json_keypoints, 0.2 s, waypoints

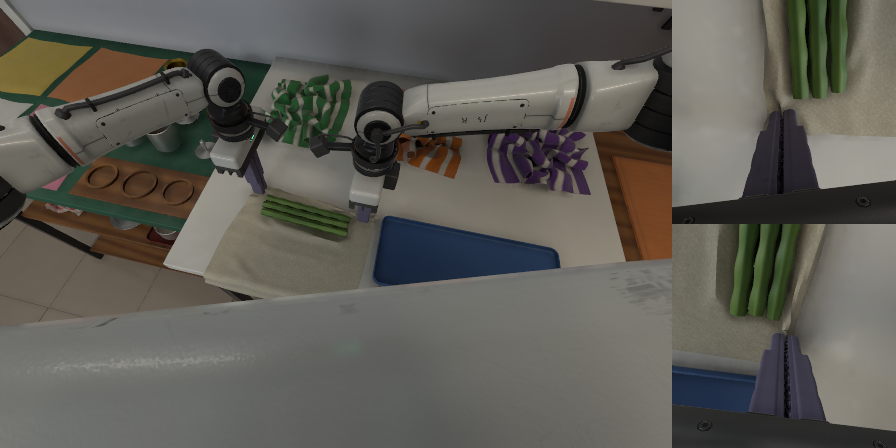R 423 -96 809, -1 0 -100, 94 -34 -1, 2. L 520 124 807, -1 0 -100, -94 33 1, 2. Base. Head -6 62. Camera 134 -6 1326, 47 -5 -88, -10 -99 0
{"right": {"points": [424.5, -95.1, 928.7, 413.1, -91.9, 808.7, 433.8, -99.3, 808.6]}, "left": {"points": [520.6, 124.0, 926.7, 509.4, 127.8, 806.8, 529.8, 120.7, 806.6]}, "base": [0.0, 0.0, 0.000], "head": [-0.104, 1.083]}

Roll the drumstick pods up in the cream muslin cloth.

{"right": {"points": [439.3, -100.2, 929.2, 428.4, -97.0, 809.3, 448.8, -104.3, 809.2]}, "left": {"points": [533.8, 120.2, 927.4, 524.0, 123.8, 807.4, 542.9, 117.2, 807.3]}, "base": [-0.1, 0.0, 0.000], "head": [-0.103, 1.081]}
